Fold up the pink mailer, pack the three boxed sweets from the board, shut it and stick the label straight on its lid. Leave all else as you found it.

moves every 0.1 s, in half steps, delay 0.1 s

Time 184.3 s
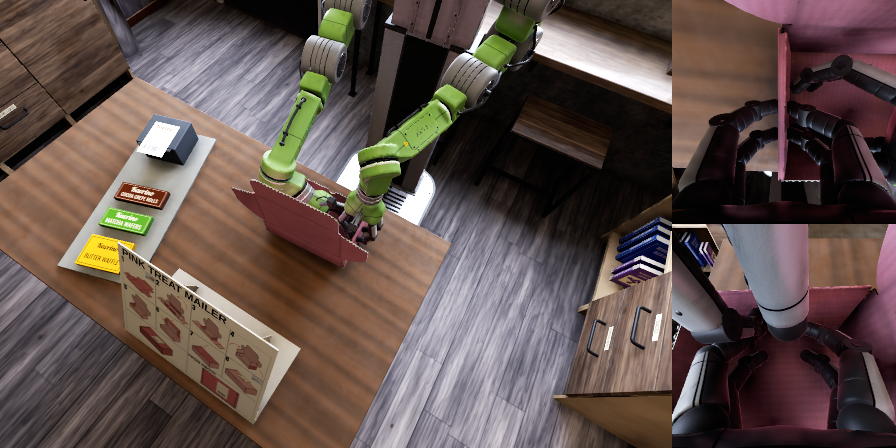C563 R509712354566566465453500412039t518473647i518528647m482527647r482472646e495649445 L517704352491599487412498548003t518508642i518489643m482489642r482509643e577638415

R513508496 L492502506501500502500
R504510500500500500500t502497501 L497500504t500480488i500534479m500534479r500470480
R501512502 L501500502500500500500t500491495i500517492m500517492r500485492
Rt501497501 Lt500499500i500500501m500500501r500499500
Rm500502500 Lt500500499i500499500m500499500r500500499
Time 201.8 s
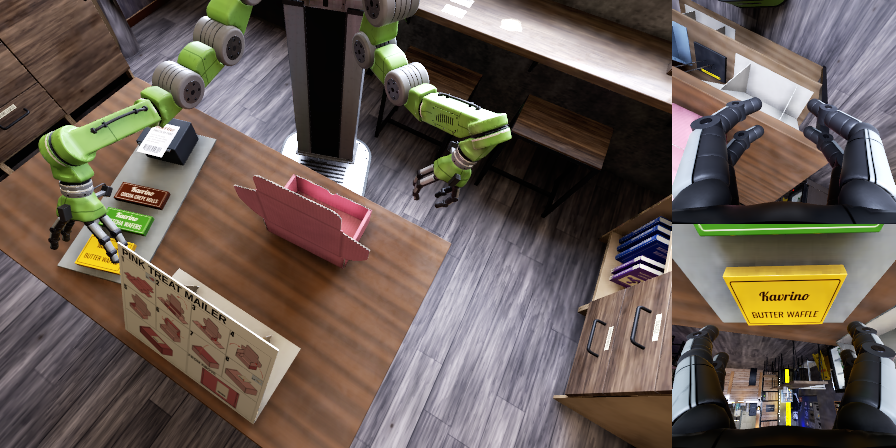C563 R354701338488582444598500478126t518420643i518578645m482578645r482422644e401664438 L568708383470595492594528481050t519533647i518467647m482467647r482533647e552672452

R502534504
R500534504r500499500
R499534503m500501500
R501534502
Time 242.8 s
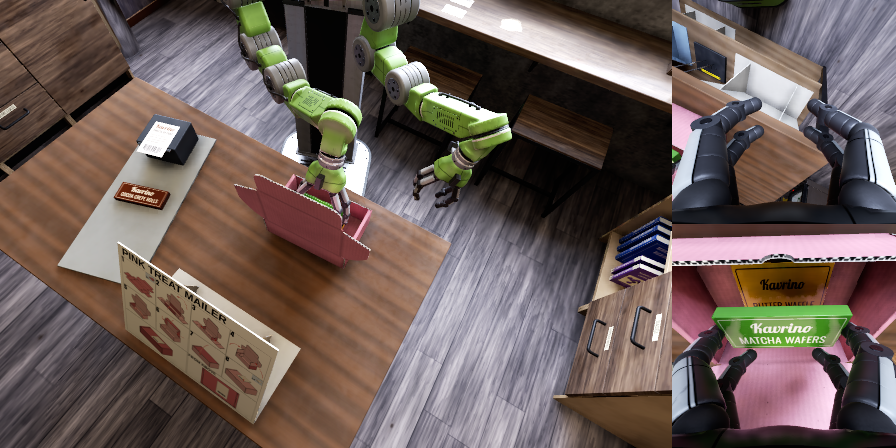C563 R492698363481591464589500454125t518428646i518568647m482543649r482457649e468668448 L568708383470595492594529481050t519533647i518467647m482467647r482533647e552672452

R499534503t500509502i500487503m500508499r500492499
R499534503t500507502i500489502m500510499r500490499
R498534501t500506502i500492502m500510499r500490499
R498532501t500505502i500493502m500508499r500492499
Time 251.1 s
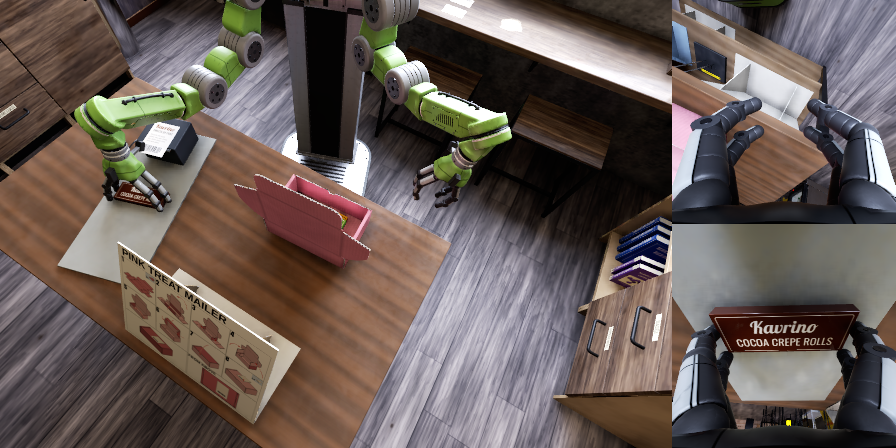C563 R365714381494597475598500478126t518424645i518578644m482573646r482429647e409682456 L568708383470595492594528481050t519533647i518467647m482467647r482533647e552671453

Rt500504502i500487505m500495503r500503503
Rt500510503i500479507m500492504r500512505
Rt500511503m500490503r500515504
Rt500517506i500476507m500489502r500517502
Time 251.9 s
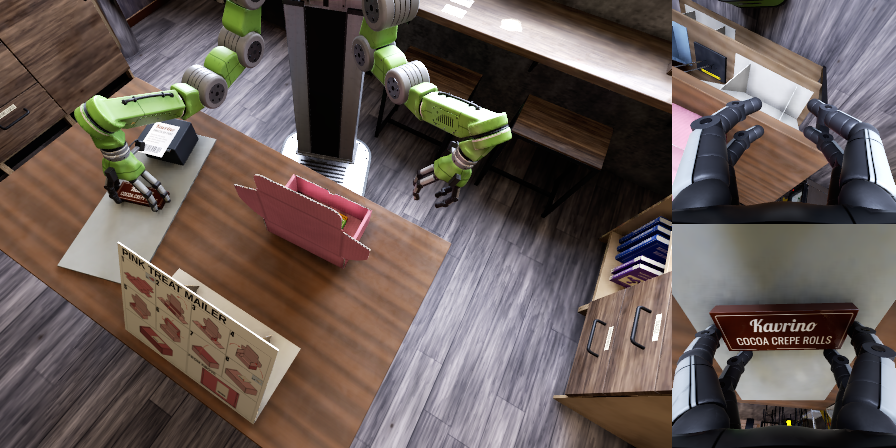C563 R365713381494597475597500478126t518425646i518576645m482559650r482451651e409682456 L568708383470595492594528481050t519533647i518467647m482467647r482533647e552671453

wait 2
R501452502
R504404503499502498500
R523380506
R550394515500504500500t500516505i500475507
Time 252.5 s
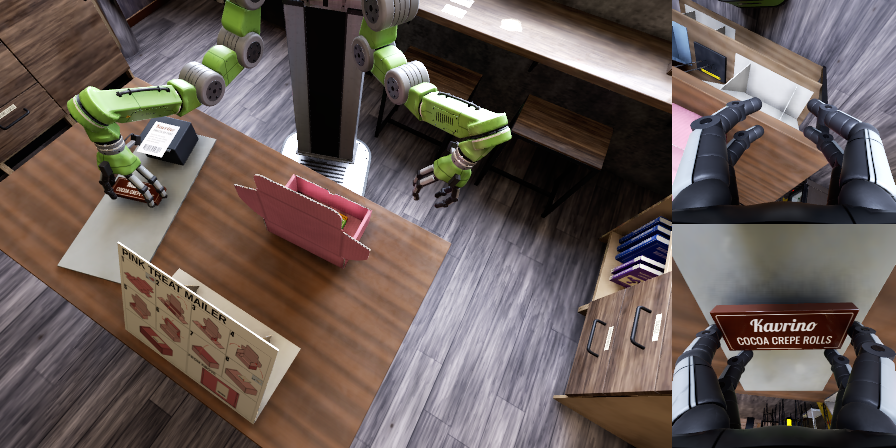C563 R365704381494597475597500477126t518425646i518576645m482559650r482451651e408677455 L568708383470595492594528481050t519533647i518467647m482467647r482533647e552671453

R583426523498506501500
R608460529496506500500
R621484531494506501500
R623494532496508500500
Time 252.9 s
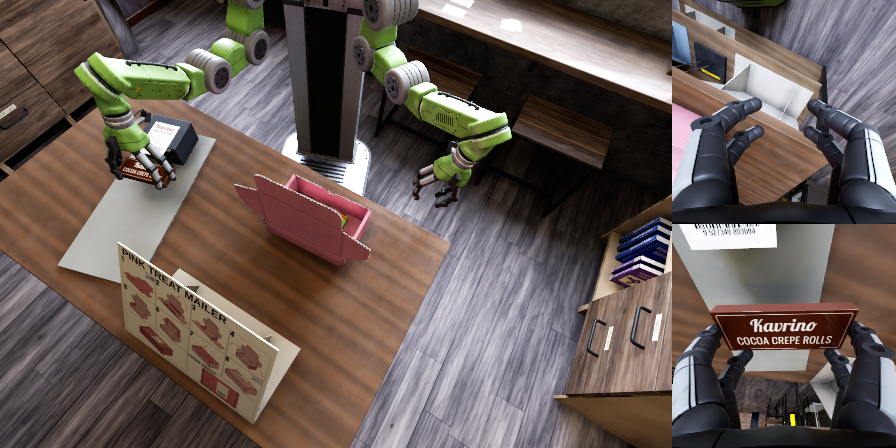C563 R380689385492596473596500473126t518425646i518576645m482559650r482451651e416671459 L568708383470595492594528481050t519533647i518467647m482467647r482533647e552671453

R623500532496508500500
R623500532496508500500e557526543 Le499498498
R623500528497508499500e550524533
R623502519499506498500t500517505m500499500e545514522
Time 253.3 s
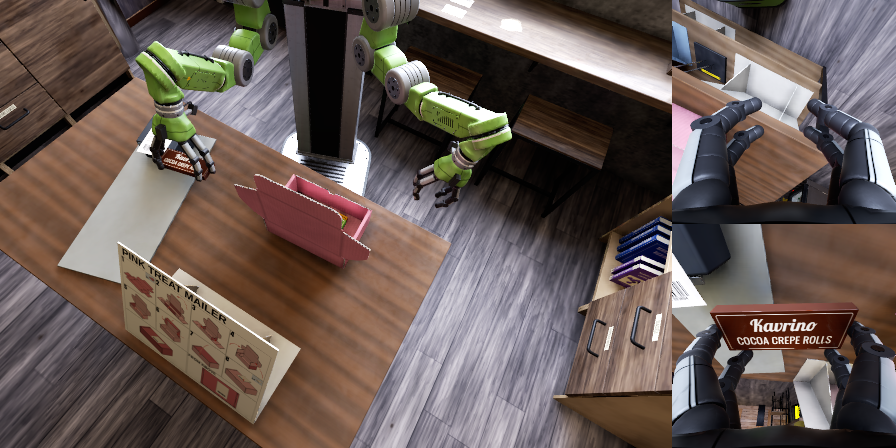C563 R406688392488594469595501468126t518425646i518576645m482559650r482451651e430676470 L568708383470595492594528481050t519533647i518467647m482467647r482533647e552671453

R623502501499506498500e544500512
R623500486499508498500e540492495
R620498467501508497500e539486471
R614498452501506497500
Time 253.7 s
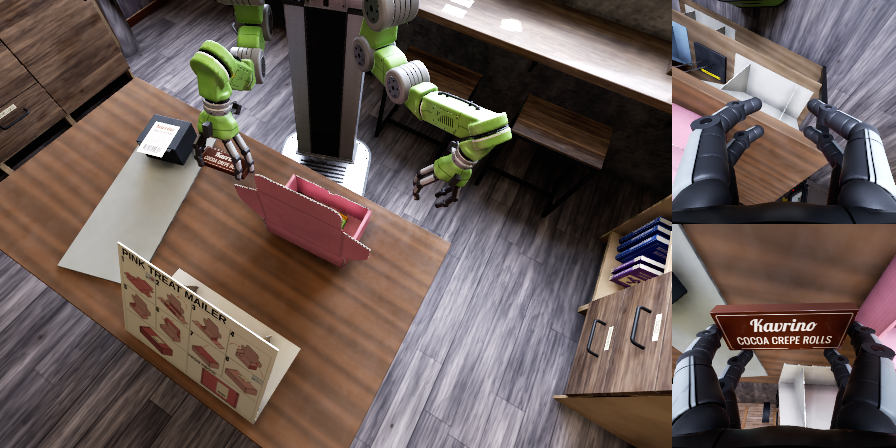C563 R431688393486594468593501462126t518425646i518576645m482558650r482451651e439677473 L568707383470595492594528481050t519533647i518467647m482467647r482533647e552671452

R608496439501506497500
R605496436503508496500
R604494435503508496500
R603494433503506496500
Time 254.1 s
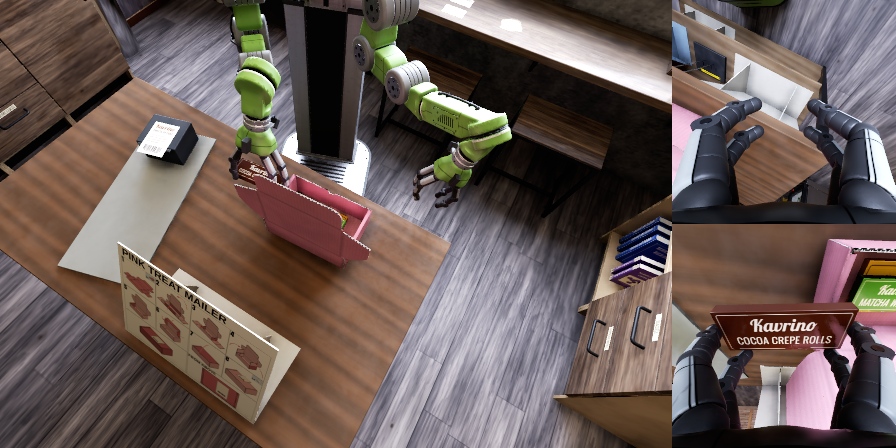C563 R454689381485595471590501457126t518425646i518576645m482558650r482451651e448672462 L568708383470595492594528481050t519533647i518467647m482467647r482533647e552671453

R602494431502504495500e552450434 Le502502499
R602494431502502495500
R603494433502500495500t500518505i500474507
R596496436502498495500
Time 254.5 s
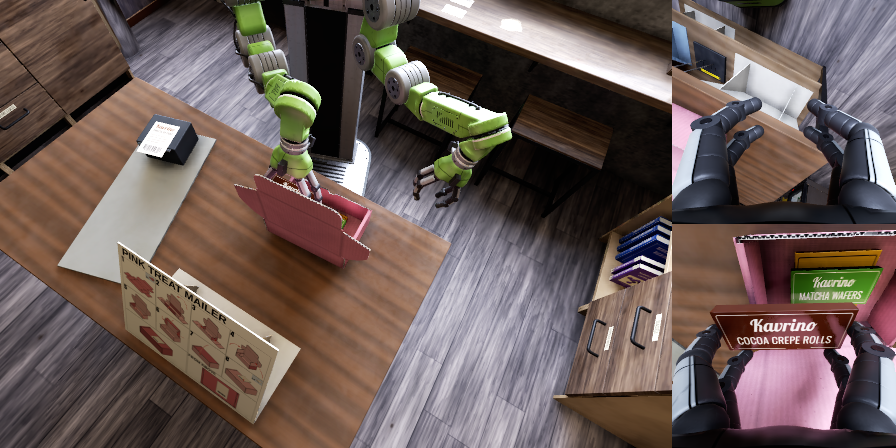C563 R476688367486596476588501453126t518425646i518576645m482558650r482452651e460661447 L568708383470595492594528481050t519533647i518467647m482467647r482533647e552671453

R561494461500498496500
R522496487
hold
hold
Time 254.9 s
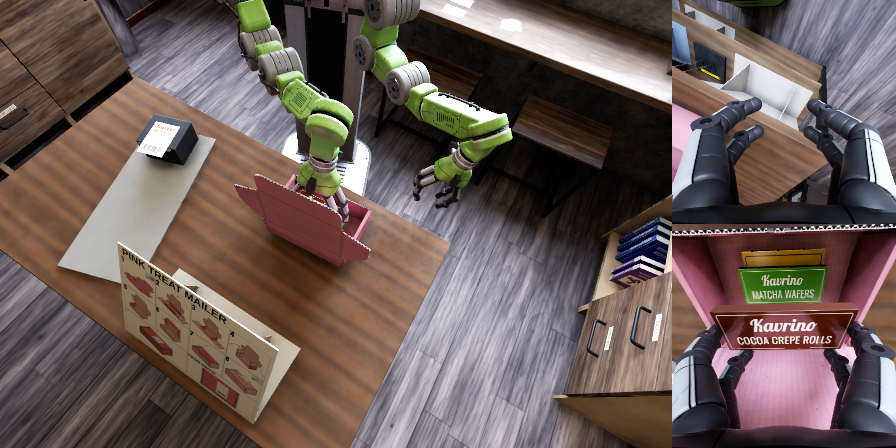C563 R490688358487597478588501453126t518425646i518576645m482558650r482452651e467653439 L569708383470595492594529481050t519533647i518467647m482467647r482533647e552671453

hold
R498498501
hold
R498498501
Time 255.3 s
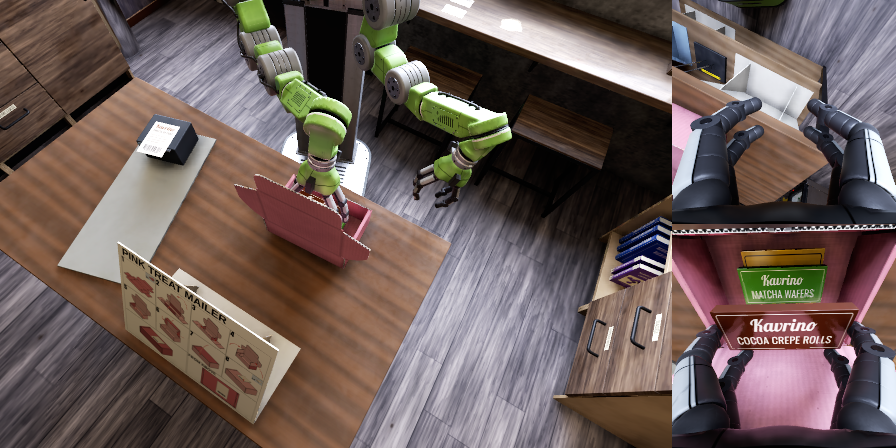C563 R489688358488597477589500454126t518425646i518576645m482558650r482452651e467653439 L568708383470595492594529481050t519533647i518467647m482467647r482533647e552671453

R498498501
hold
Ri501473507
hold
R502514513
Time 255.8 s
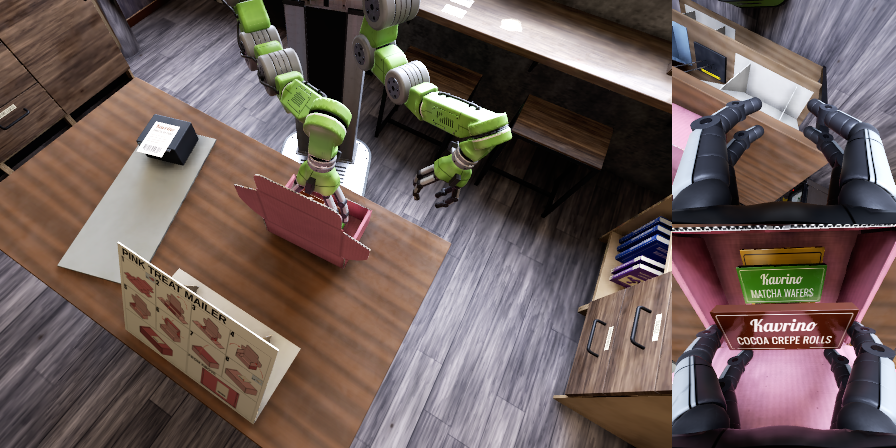C563 R489688358488597477589500454126t518425646i518576645m482558650r482452651e467653439 L568708383470595492594529481050t519533647i518467647m482467647r482533647e552671453

R509542527
R511558530
R504550518
R501538506
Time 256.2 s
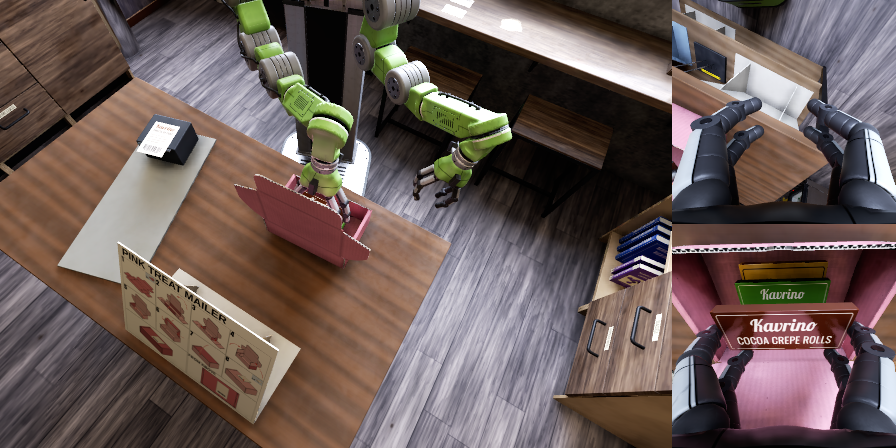C563 R491695362488597477589500454126t518425646i518576645m482558650r482452651e467659442 L568708383470595492594529481050t519533647i518467647m482467647r482533647e552671453

R498534501
R499536503
R499534503
R497526504i501472508
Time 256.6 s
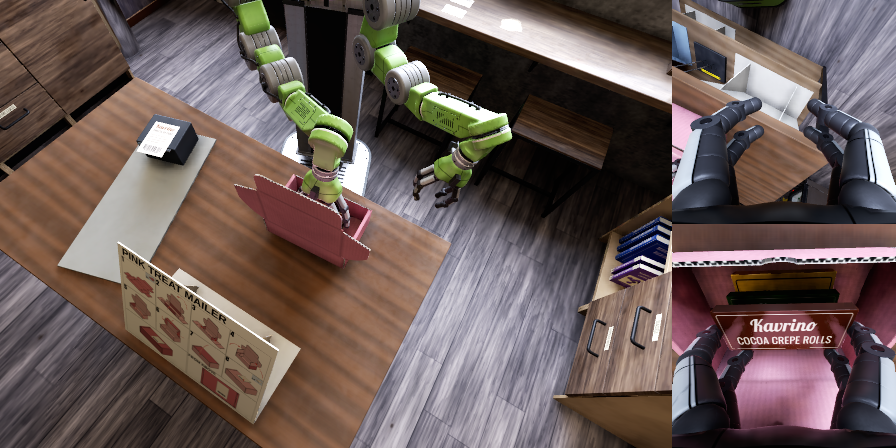C563 R491703362488597477589500454126t518425646i518576645m482558650r482452651e466664444 L568708383470595492594529481050t519533647i518467647m482467647r482533647e552671453

hold
R499502503t500509503i500486505
Rt500501500i500500499
Rt500499500i500501499m500501500r500499500
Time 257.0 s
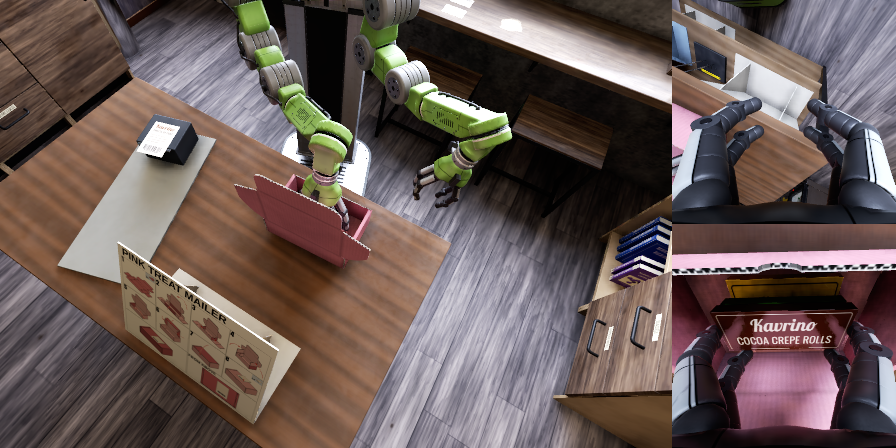C563 R491707362488597477589500454126t518425646i518576646m482558650r482452651e466666444 L568708383470595492594529481050t519533647i518467647m482467647r482533647e552671453

Rt500499500i500501499m500502500r500498500
Rt500499500i500501499m500503500r500497500
Rt500499501i500502499m500504501r500496501
Rt500494497i500509494m500513496r500480496
Rt500492495i500511492m500518492r500474492
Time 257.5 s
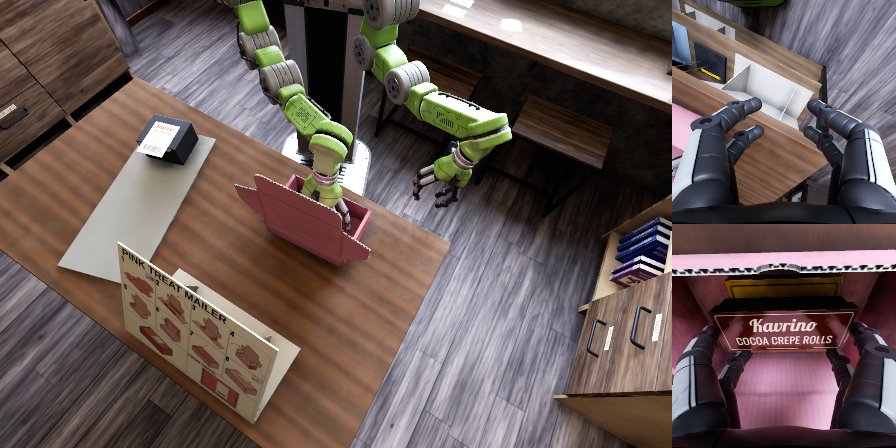C563 R491707362488597477589500454126t518421645i518579643m482562650r482448652e466666444 L568708383470595492594529481050t519533647i518467647m482467647r482533647e552671453

Rt500496496i500508495m500517492r500476491
Ri500502498r500484493
Rt500502500i500498502m500506497r500491496
Ri500496503
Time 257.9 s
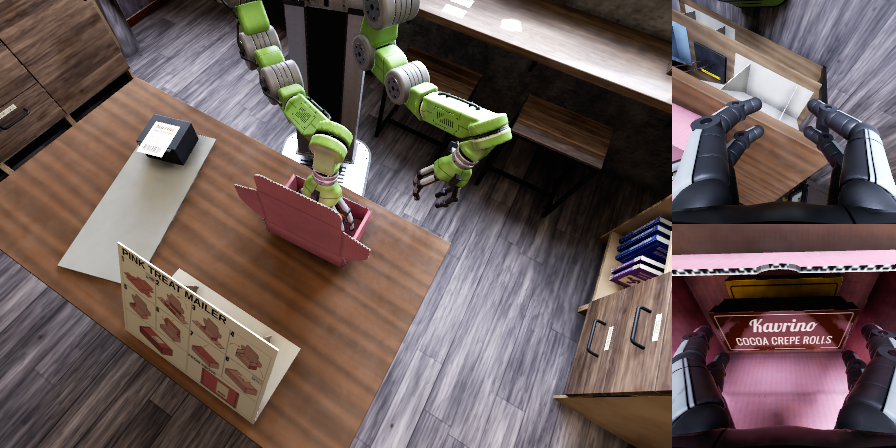C563 R491707362488597477589500454126t518415641i518589637m482580643r482422643e466666444 L568708383470595492594529481050t519533647i518467647m482467647r482533647e552671453

Ri500496503
Rr500499499
hold
Ri500499501
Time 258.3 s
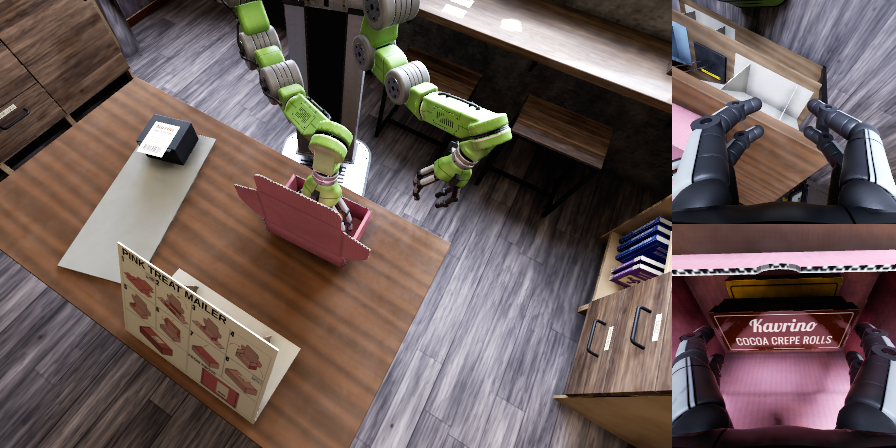C563 R491707362488597477589500454126t518417641i518584640m482583641r482417641e466666444 L568708383470595492594529481050t519533647i518467647m482467647r482533647e552671453

Rr500499500
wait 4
R497498504
hold
hold
R499498503
hold
R499492503
R499460503
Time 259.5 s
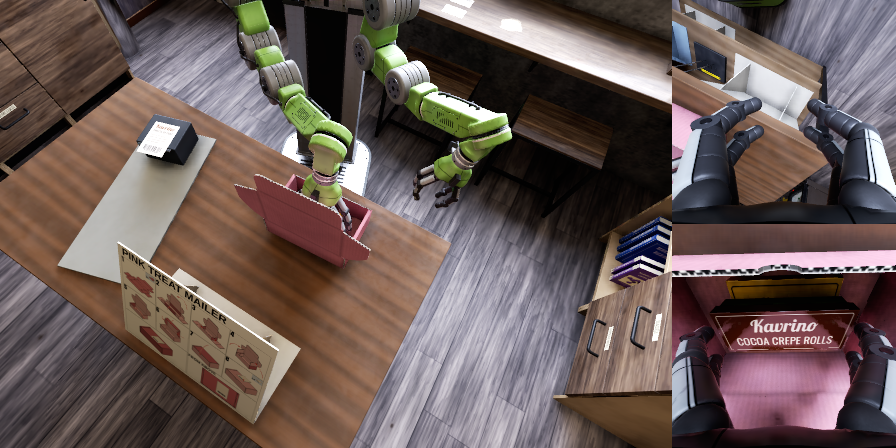C563 R491707362488597477589500454126t518417641i518584641m482583641r482416641e466666444 L568708383470595492594529481050t519533647i518467647m482467647r482533647e552671453

R499426503
R499408503
R499414503
R498444501
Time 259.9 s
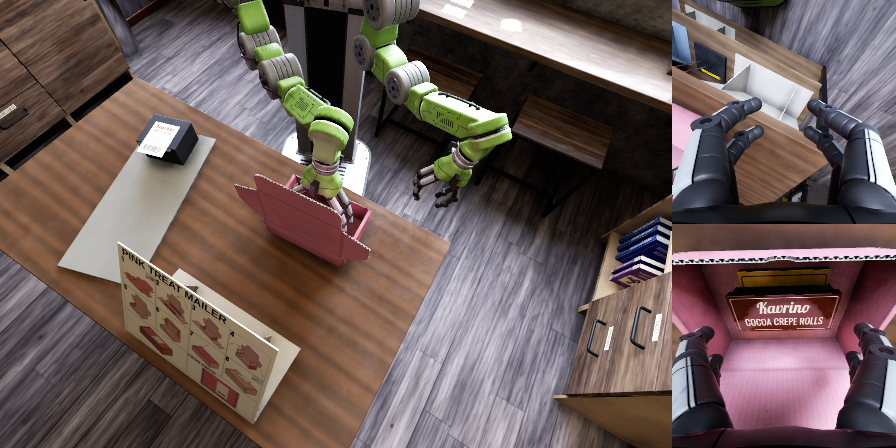C563 R491695362488597477589500454126t518417641i518584641m482583641r482416641e467659443 L568708383470595492594529481050t519533647i518467647m482467647r482533647e552671453

R496478502
hold
hold
R499498503
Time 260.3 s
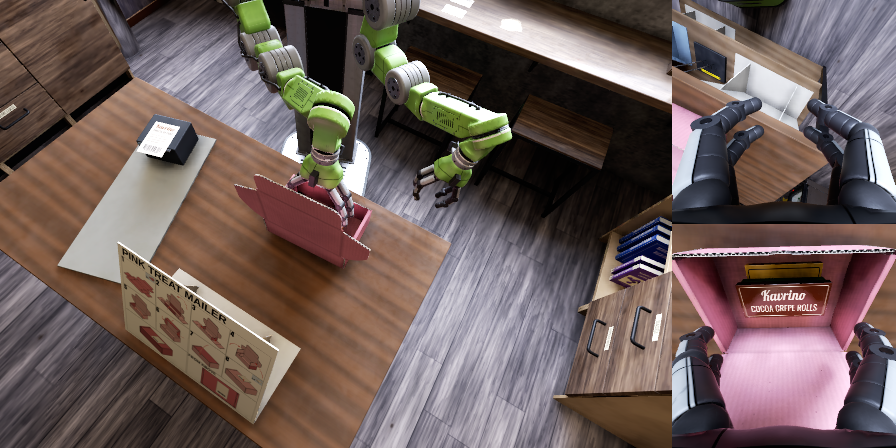C563 R491688362488597477589500454126t518417641i518584641m482583641r482416641e467654442 L568708383470595492594529481050t519533647i518467647m482467647r482533647e552671453

R499492503e501492497 L497490504e501494497
R499480503e501480497 L497480504e501482497
R499466503e501468497 L499466503e501468497
R497454504e501458497 L499456503e501458497
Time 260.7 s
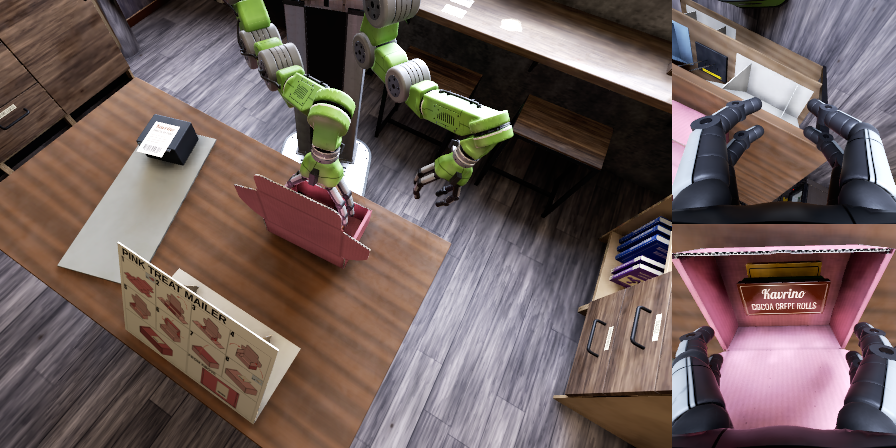C563 R491685362488597477589500454126t518417641i518584641m482583641r482416641e467652442 L568705383470595492594529481050t519533647i518467647m482467647r482533647e552669453

R497446504e501448497 L499444503e501448497
R499444503e501444497 L499442503e501446497
R499446503e503448496 L498446501e501450497
R499452503e501454497 L498452501e501454497
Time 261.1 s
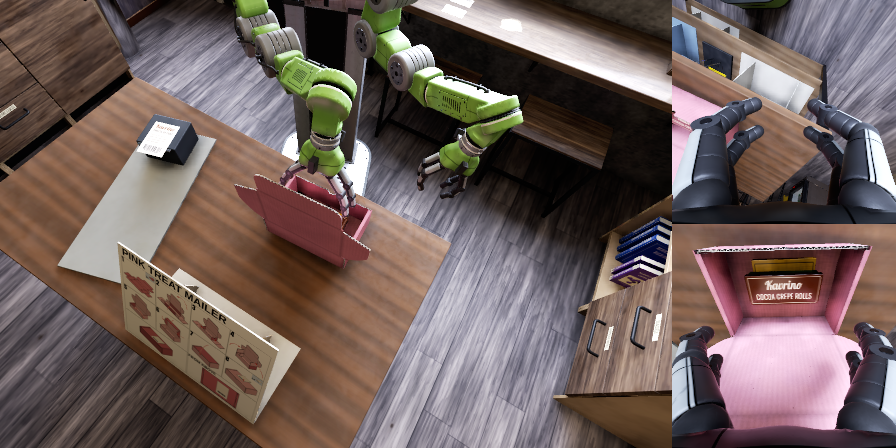C563 R491674362488597477589500454126t518417641i518584641m482583641r482416641e467642442 L568694383470595492594529481050t519533647i518467647m482467647r482533647e552659453

R499456503e501456497 L499454503e501456497
R499456503e501456497 L499454503e501458497
R497454504e501456497 L497456504e501458497
R497452504e501454497 L497454504e501456497
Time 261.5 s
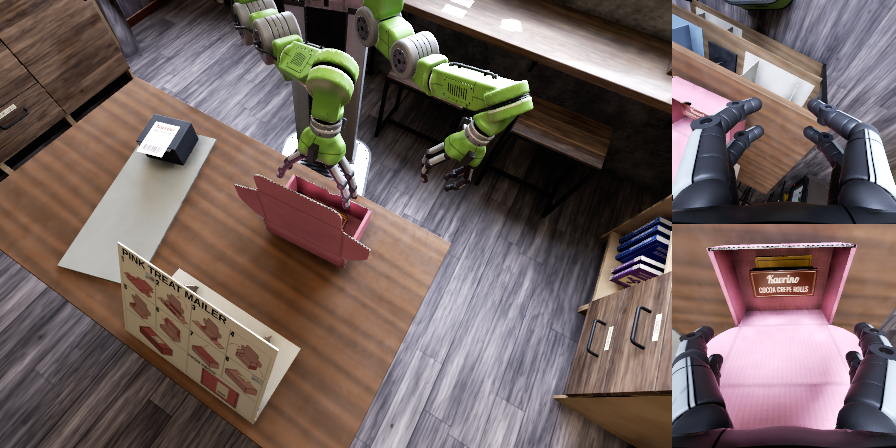C563 R491665362488597477589500454126t518417641i518584641m482583641r482416641e467633442 L568685383470595492594529481050t519533647i518467647m482467647r482533647e552650453

R496454502e501454497 L499452503e501456497
R498456501e501456497 L499454503e501456497
R499458503e501456497 L499458503e501458497
R499456503e501456497 L498458501e501460497
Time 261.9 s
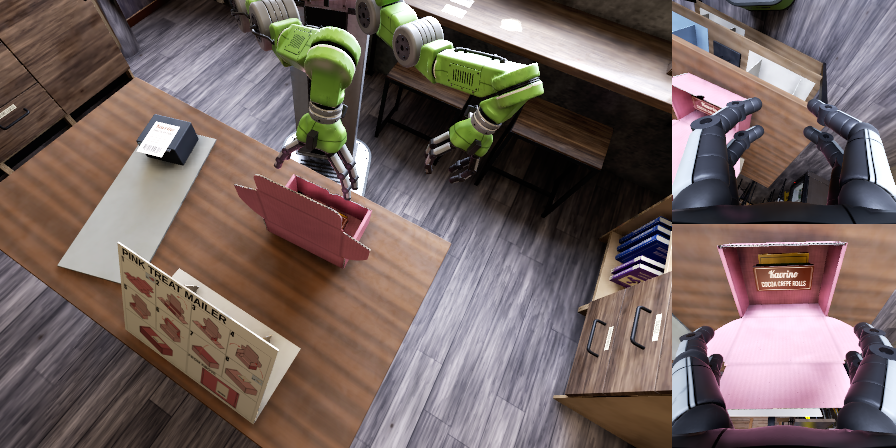C563 R491655362488597477589500454126t518417641i518584641m482583641r482416641e467623442 L568675383470595492594529481050t519533647i518467647m482467647r482533647e552640453

R497462504e501462497 L498462501e501464497
R497474504e500470500 L497472504e500472500
R497488504e501484497 L497486504e502488499
Re502494499 Le502498499
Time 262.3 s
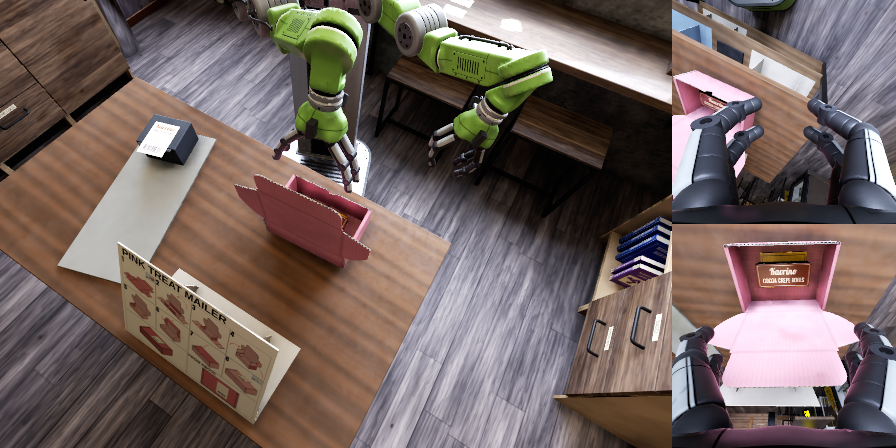C563 R491649362488597477589500454126t518417641i518584641m482583641r482416641e467616442 L568669383470595492594529481050t519533647i518467647m482467647r482533647e552633453

R499498503
hold
hold
R465496524510514479500t500502501i500497502m500498501r500504502 L472496498486520512500t500498500i500502500m500502500r500498500
R433498545521528456500t500507505i500491505m500492505r500509505 L443496493473540522500t500495500i500505500m500505500r500495500
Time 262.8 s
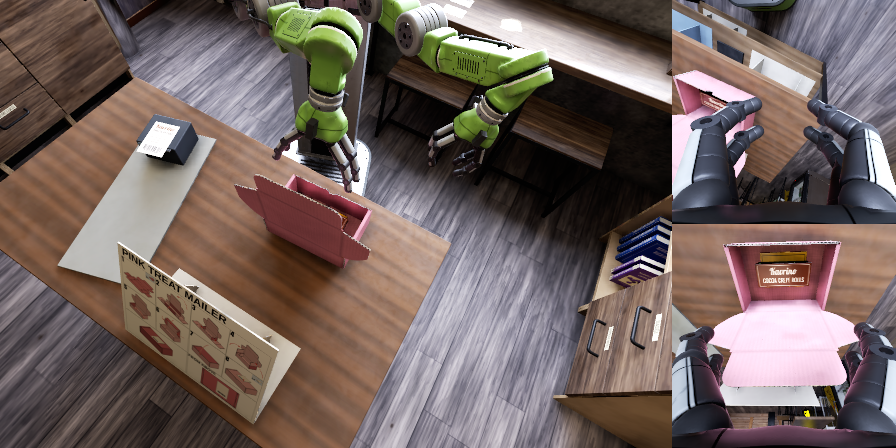C563 R491649362488597477589500454126t518417641i518584641m482583641r482416641e467615442 L568669383470595492594529481050t519533647i518467647m482467647r482533647e552632453

R413498555526534445500t500511505i500487505m500488505r500513505 L428494491467550528500i500505500
R412498557526534445500t500510504i500488504m500488504r500512504e411500531 L428494489468550530500t500495500i500505500m500505500r500495500e500510500
R415498558527534446500t500508502i500490502m500490502r500509502 L431496488468550530500t500497499i500505499m500505499r500495499
R419502556529532445500i500489500m500489500r500511500 L434498488468550530500t500487497i500518495m500518495r500482495
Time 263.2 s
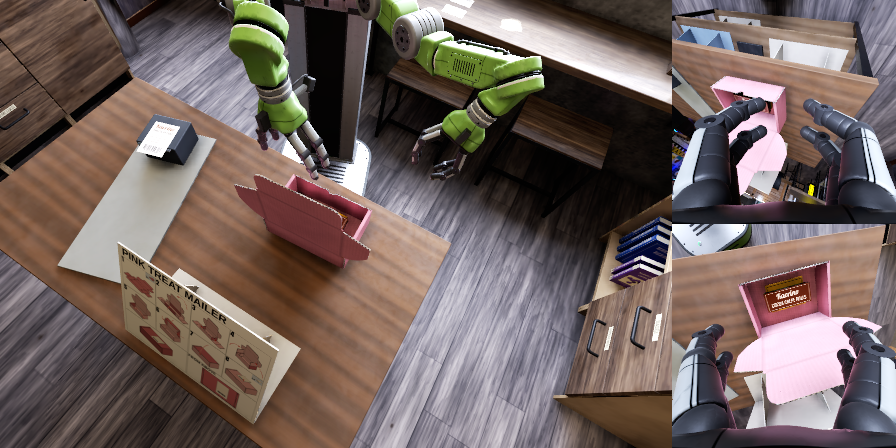C563 R477649372518598491573480435126t518427646i518572646m482572646r482429646e450615448 L555668380450585486576536446040t519528647i518472647m482472647r482528647e551636454

R419502556529532445500t500504500i500488500m500488500r500511500 L434498488468552530500t500498499i500504499m500503499r500496499e504530480
R419502556529534445500t500506500i500489500m500489500r500511500 L433498487468550530500t500491498i500513497m500512497r500487497
R417504557529534445500t500510500i500488500m500488500r500511500e461530515 L433498487468550530500t500505502i500492503m500492503r500508503e502502472
R415504558528532444500t500510500i500488500m500488500r500511500e442548536 L431496488468550530500i500492502e500486469
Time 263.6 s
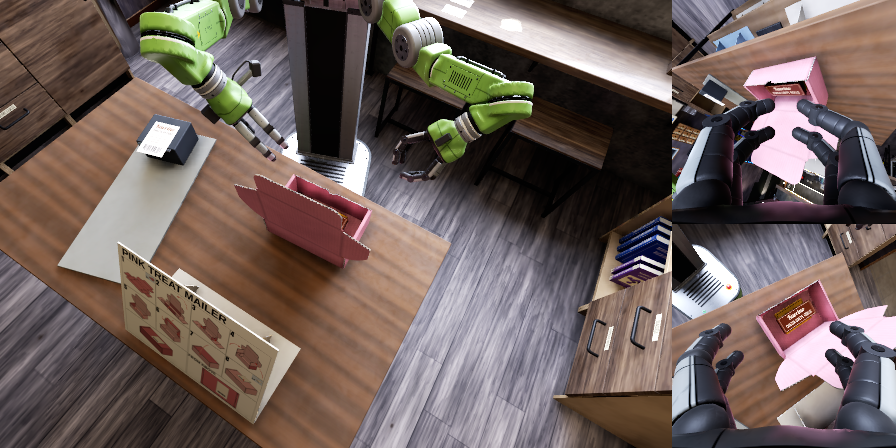C563 R462649383553585500545471416107t518434647i518558647m482558647r482442647e435618457 L540668377429570491543533416022t519521645i518483644m482482644r482517644e551640450

R415504558526534445500t500509500i500489500m500488500r500511500e447546542 L430496486466548530500e498492461
R415508554526534445500t500508500i500488500m500488500r500511500e452542538 L430500486468548530500e496492453
R413504541528532444500t500509500i500488500m500488500r500512500e453524526 L430494486468550530500
R413508523528532444500t500509500i500488500m500488500r500512500e451516513 L436498488470546529500
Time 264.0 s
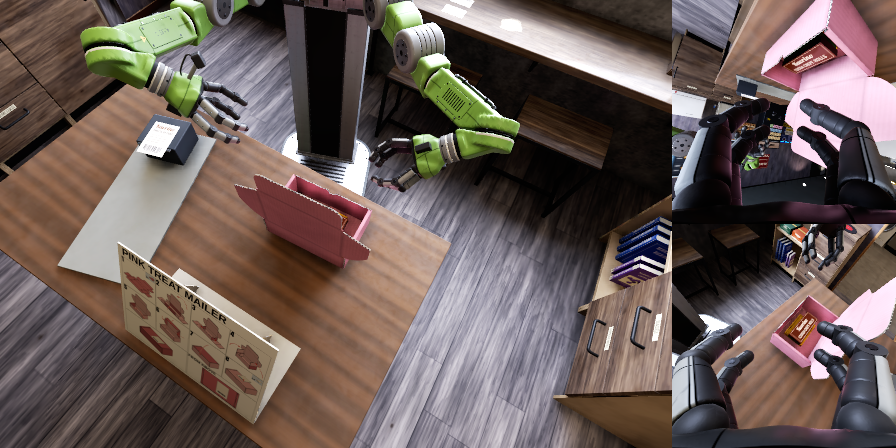C563 R445649394581559496512477404080t518447647i518543647m482543647r482455647e424627466 L525667374415552505503516401033t519525647i518476646m482475647r482524647e551637442

R425508484526532445500t500510500i500488500m500488500r500512500 L460498491480528519500
R443506453524530450500t500510500i500489500m500489500r500512500
R467504461515520468500t500510500i500495500m500495500r500505500 L499498503
Rt500512500i500496500m500496500r500505500
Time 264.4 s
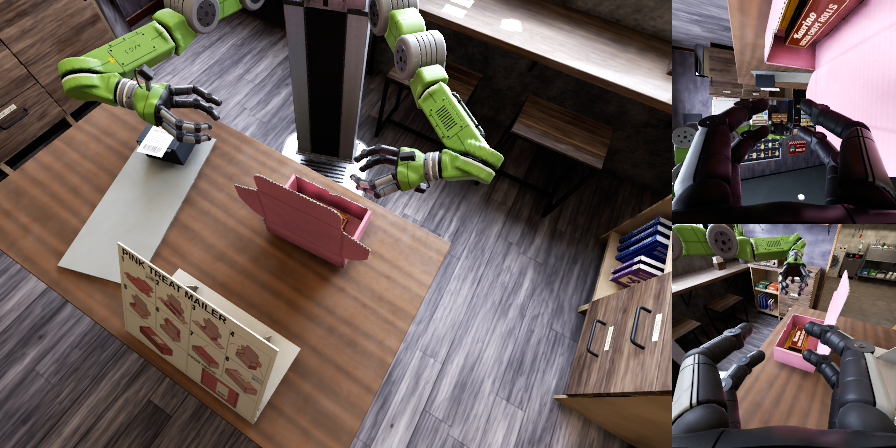C563 R430649391595526484485496401053t518459647i518529647m482529647r482470647e414631465 L516667372411542518480500402034t519525647i518475646m482475647r482525647e550636435

Rt500512500
Rt500508498i500486496m500486496r500515496
Rt500502500i500499500m500499500r500501500
Rt500502500
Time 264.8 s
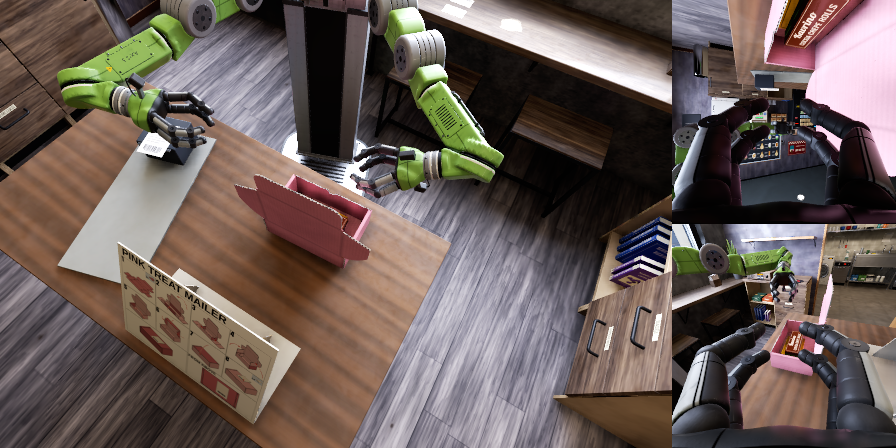C563 R429649389596521481481500402033t518473647i518522646m482522646r482477646e413632464 L517666372411542518481500402034t519525647i518475646m482475647r482525647e550636435

R500500500
R503500501
Rr500499500
Ri500501500m500501500
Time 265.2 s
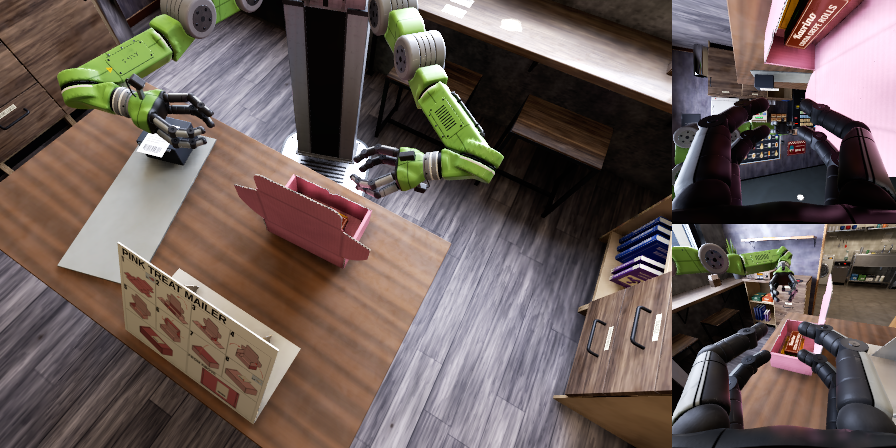C563 R429650389596521481481500402033t518475647i518524647m482524647r482475647e413632464 L516667372411542518481500402034t519525647i518475646m482475647r482525647e550636435

L499498503
hold
B500503498
B501510494
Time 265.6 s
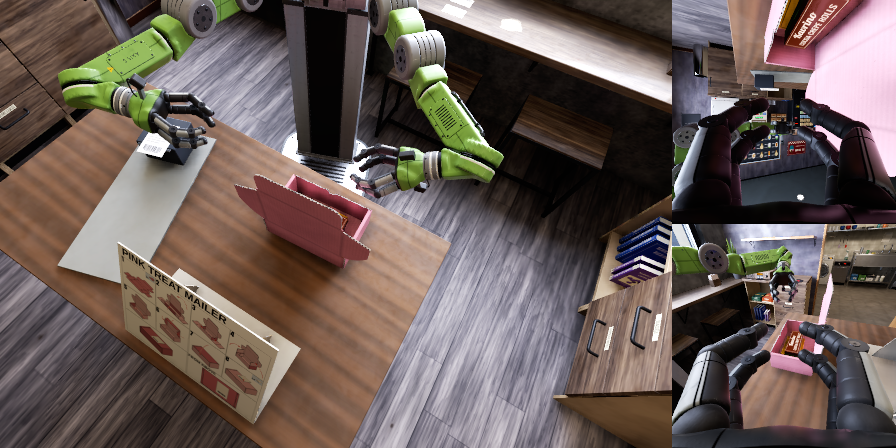C563 R429650389596521481481500402034t518475647i518525647m482525647r482475647e413632464 L516667372411542518481500402034t519525647i518475646m482475647r482525647e550636435

B502521487
B504532480
B505543474
B506551469
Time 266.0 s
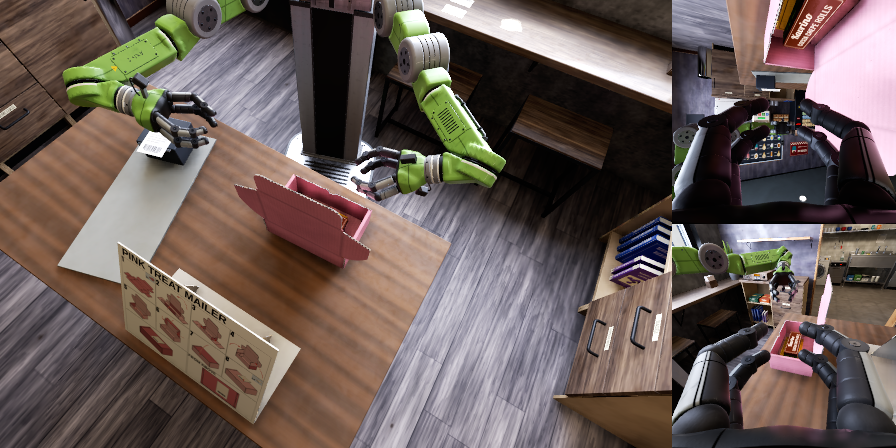C563 R431650389595520478477500403034t518475647i518525647m482525647r482475647e419632465 L518666369412543521477500403034t519525647i518475646m482475647r482525647e555636431

Re497514499 Le499498498 B507557465
B508561463
B508563462
B508562462
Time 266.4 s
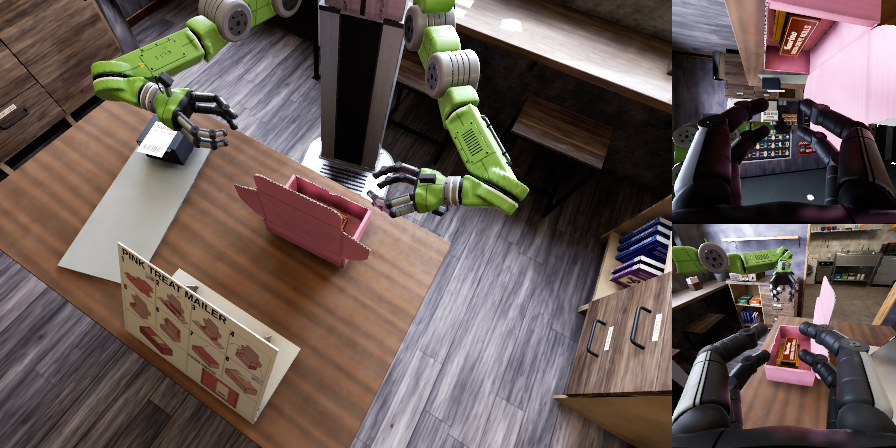C563 R443650388593521469468500405034t518475647i518525647m482525647r482475647e437634464 L527666359414542529468500405034t519525647i518475646m482475647r482525647e569636417

B507559463
B506554466
B506547471
B505539476
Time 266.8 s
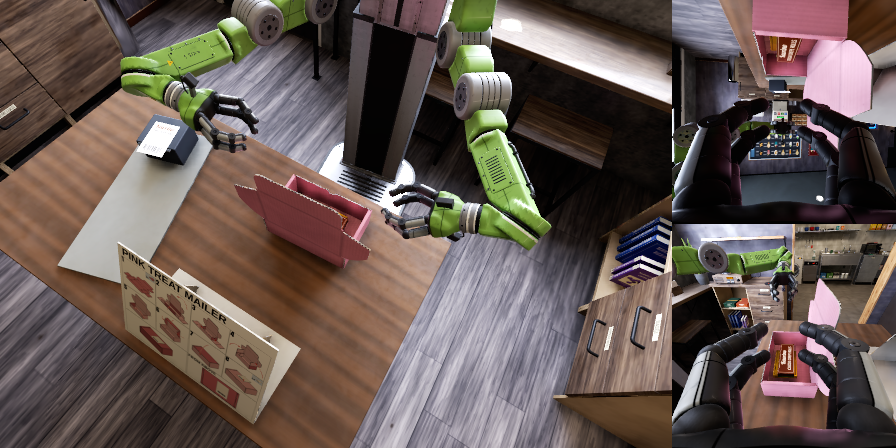C563 R454650385589521459458500409034t518475647i518525647m482525647r482475647e456634462 L535667348418542538458500409034t519525647i518475646m482475647r482525647e582636401

B503529483
B501517489
hold
R495498507499500498500
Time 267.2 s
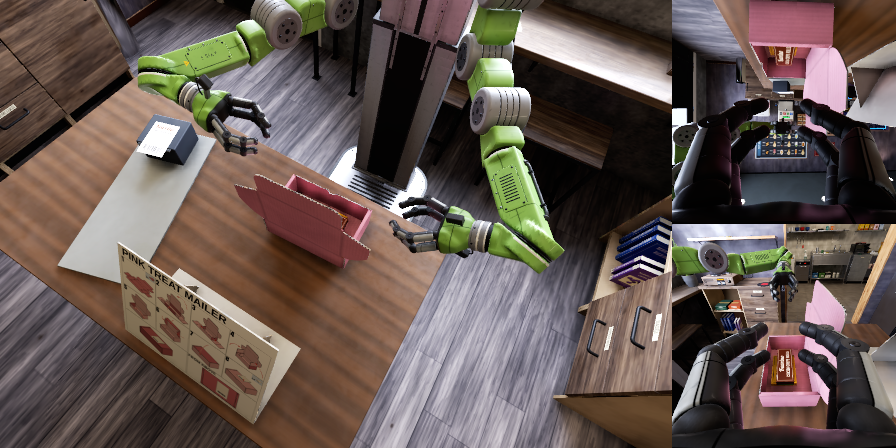C563 R459650383586521454453500412034t518475647i518525647m482525647r482475647e465634460 L538667341420542543453500412034t519525647i518475646m482475647r482525647e588636393

hold
hold
hold
L506500499
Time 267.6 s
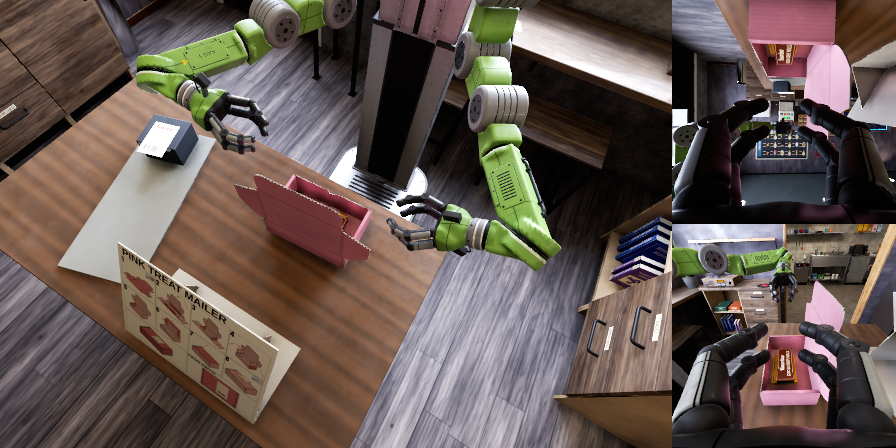C563 R458650384586520454453500412034t518475647i518525647m482525647r482475647e465634460 L537666342420542543453500412034t519525647i518475646m482475647r482525647e588636393

hold
hold
hold
R481500462502500499500 L476500470500496500500
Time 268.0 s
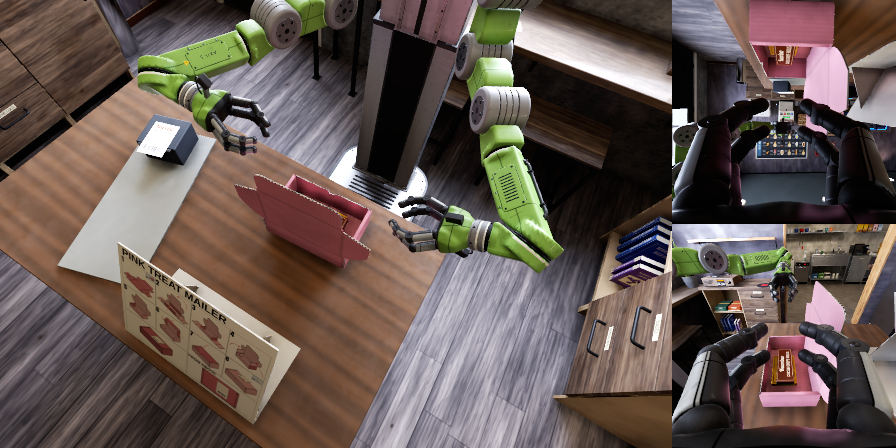C563 R459650383586521454453500412034t518475647i518525647m482525647r482475647e465634460 L538667342420542543453500412034t519525647i518475646m482475647r482525647e588636393

R466500419504500498500 L453502434502494499500
R457502392504500498500 L441504413502492499500
R461504396 L443506417501490497500
R493504428503502501500 L449508456
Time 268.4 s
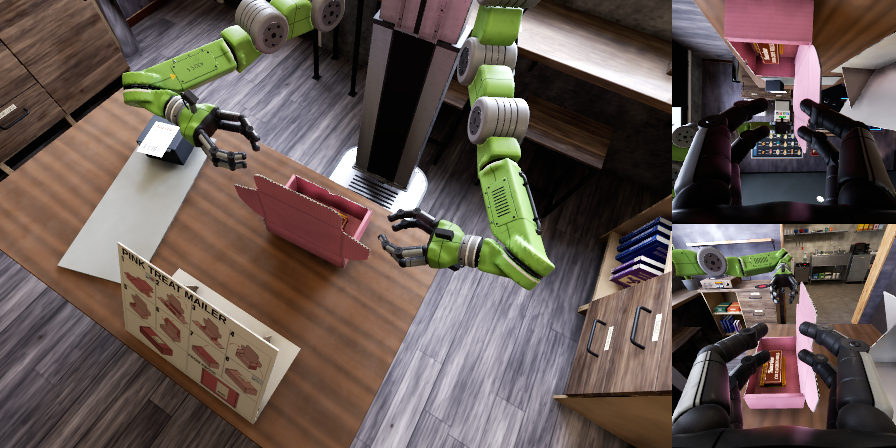C563 R453650370587520456454503411034t518475647i518525647m482525647r482475647e456631449 L530667331419542541455502411034t519525647i518475646m482475647r482525647e585636382

R527504464e511528481 L456512502e487504493
R546504484 L461516529
R549504487 L462516530
R547506478 L458518523
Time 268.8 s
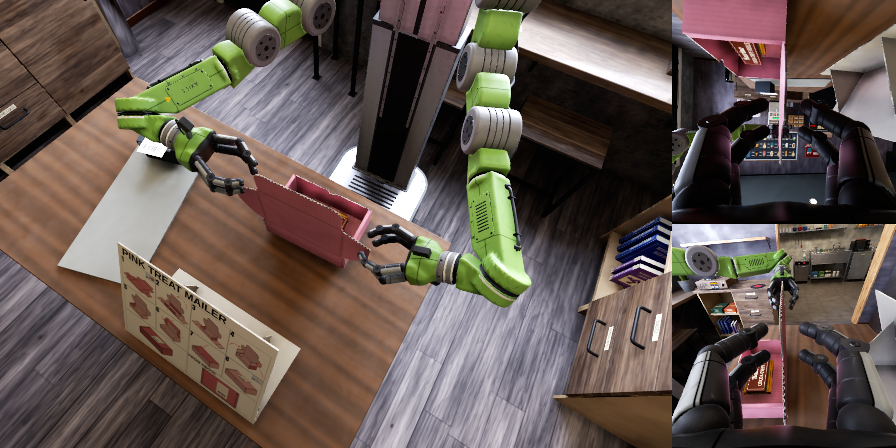C563 R456652358587521456454504411034t518475647i518525647m482525647r482475647e455633442 L520671326418543539458502409034t519525647i518475646m482475647r482525647e581637379

R542514477 L459522516
R525510483 L474516511
R509502496
hold
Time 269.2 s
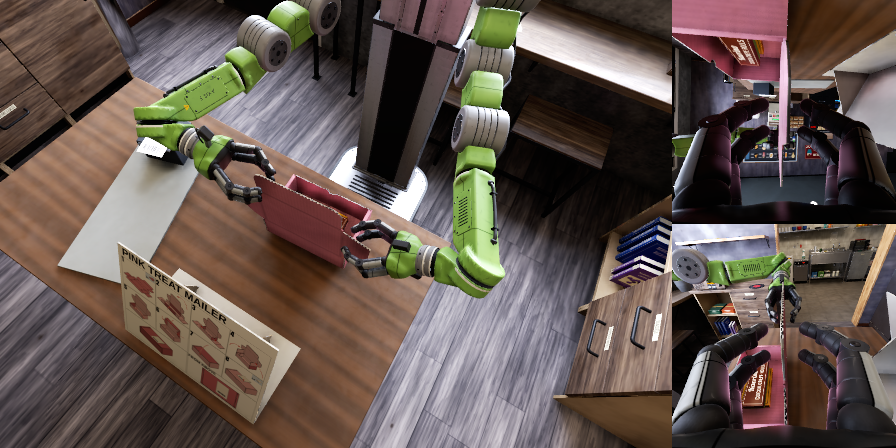C563 R464654354587521455454504411034t518475647i518525647m482525647r482475647e460636441 L512675330418543539458502409034t519525647i518475646m482475647r482525647e577640382

Rt500503500i500497500m500497500r500503500 Lt500497500i500502500m500503500r500496500
Rt500505500i500495500m500495500r500505500 Lt500495500i500505500m500506500r500494500
Rt500505500i500495500m500495500r500505500 Lt500495500r500494500
Rt500505500i500495500m500495500r500505500 Lt500495500i500505500m500506500r500494500
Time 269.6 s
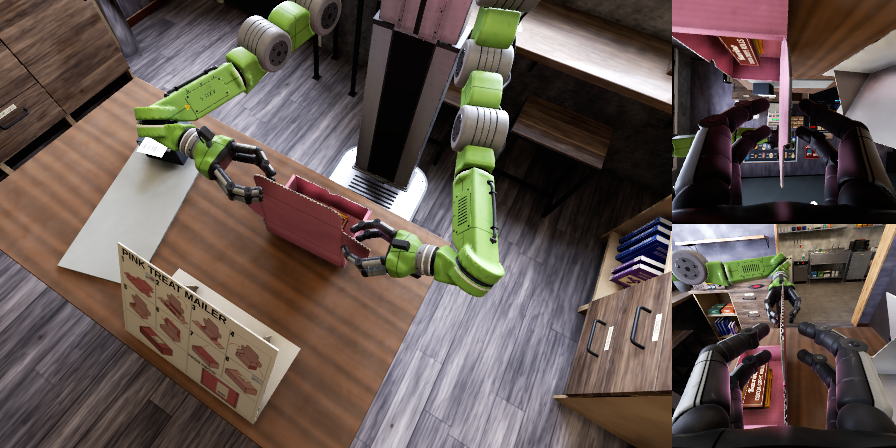C563 R464653355587521455454503412029t518478647i518523647m482523647r482477647e460636441 L512674330418543538458502409029t519522647i518477646m482478647r482522647e577641382

Rt500505500i500495500m500495500r500505500 Lt500495500i500505500m500506500r500494500
Rt500505500i500495500m500495500r500505500 Lt500495500i500505500m500506500r500494500
Rt500505500i500495500m500495500r500505500 Lt500495500i500505500m500506500r500494500
Rt500505500i500495500m500495500r500505500 Lt500495500i500505500m500506500r500494500
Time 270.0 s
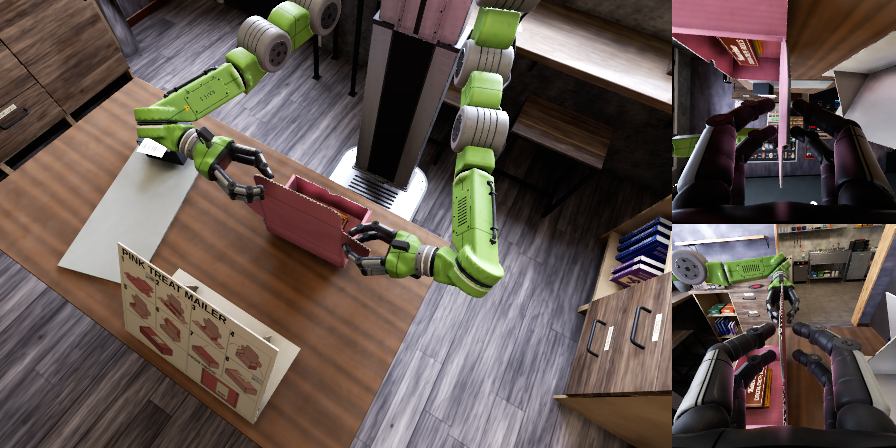C563 R464654354587521455454504412016t518485647i518517647m482517647r482483647e460636441 L512674330418543538458502409017t519516647i518483646m482485647r482515647e577641382

R502498504t500505500i500494500m500495500r500505500 Lt500495500i500505500m500506500r500494500
Rt500505500i500494500m500495500r500506500 Lt500495500i500505500m500506500r500494500
Rt500505500i500494500m500495500r500506500 Lt500495500i500505500m500506499r500494499
Rt500499500i500494500m500495500r500506500 Lt500499500i500505500m500502499r500499499
